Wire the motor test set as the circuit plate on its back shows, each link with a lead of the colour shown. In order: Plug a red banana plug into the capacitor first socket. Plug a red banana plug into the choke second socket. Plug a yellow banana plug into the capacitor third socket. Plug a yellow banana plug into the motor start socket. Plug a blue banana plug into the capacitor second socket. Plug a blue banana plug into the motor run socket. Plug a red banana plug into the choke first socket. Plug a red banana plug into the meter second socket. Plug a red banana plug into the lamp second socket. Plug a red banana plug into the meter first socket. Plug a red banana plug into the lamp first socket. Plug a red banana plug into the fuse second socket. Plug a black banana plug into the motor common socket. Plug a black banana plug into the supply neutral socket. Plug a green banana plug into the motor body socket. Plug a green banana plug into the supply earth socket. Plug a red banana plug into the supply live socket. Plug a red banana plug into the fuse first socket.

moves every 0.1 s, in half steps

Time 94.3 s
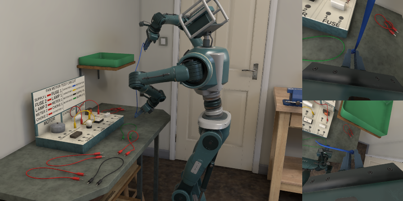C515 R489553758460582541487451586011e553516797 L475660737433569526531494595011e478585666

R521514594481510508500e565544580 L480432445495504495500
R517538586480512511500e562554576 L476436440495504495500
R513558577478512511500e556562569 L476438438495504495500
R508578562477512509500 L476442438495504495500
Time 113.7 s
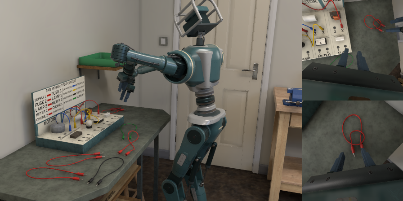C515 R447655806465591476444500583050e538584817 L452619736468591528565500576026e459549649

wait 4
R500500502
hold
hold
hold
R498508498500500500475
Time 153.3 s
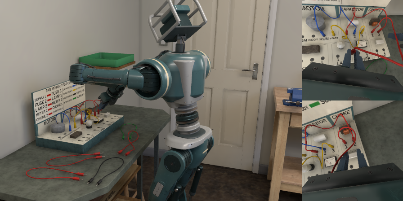C515 R432636733446580525541500591025e525568753 L428633684449576541562500578011e418567601

R602452537493502487500e594458535 L524516581e519512584
R602458537493500487500 L525520587e525514587
R604462536495502487500 L521530577e527520576
R607466538495502487500 L511542559
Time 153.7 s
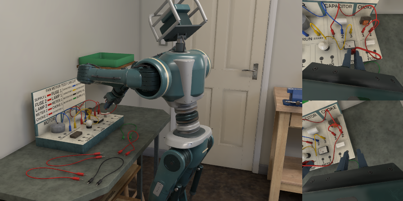C515 R453626741453585522541500591025e545560760 L433637701449576540562500578011e424570619

R606470536493502487500 L502548536
R602470535493500487500 L496548519
R585476530495500489500 L495538507
R558486522 L498524500
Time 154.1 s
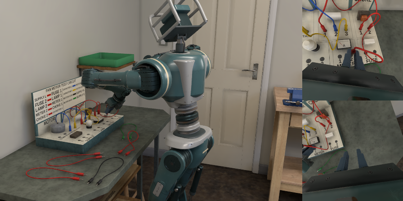C515 R474620748460590518542500591025e567560760 L433647706449576541562500578011e426577623

R533494511499500496500 L498512498
hold
hold
hold
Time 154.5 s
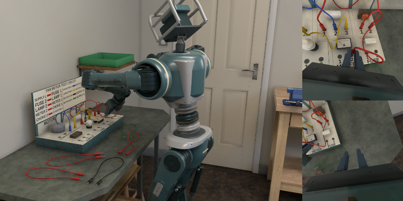C515 R478619749461590518542500591025e571561760 L433648706449576541562500578011e426578623

R500500502
L502500500
L502508502
L502516502
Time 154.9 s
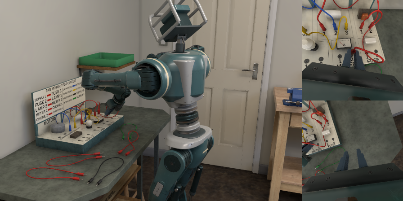C515 R478619749461590518542500591025e571561760 L433649706449576541562500578011e426578623

L502522502
L500520502e503502505
L500516502498500498500e503502505
L500510500e503504503
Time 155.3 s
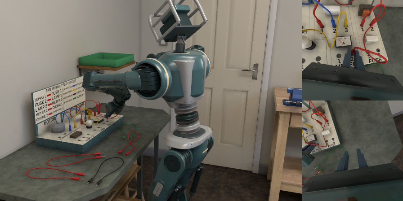C515 R478619749461590518542500591025e571561760 L433653706449576540562500578011e427580625

L500508498
L500506498
L500506500
L502506502
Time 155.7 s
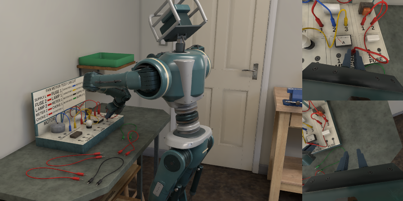C515 R478619749461590518542500591025e571561760 L433654706449576540562500578011e427581625

L500506502500500500500
L500506500
hold
hold
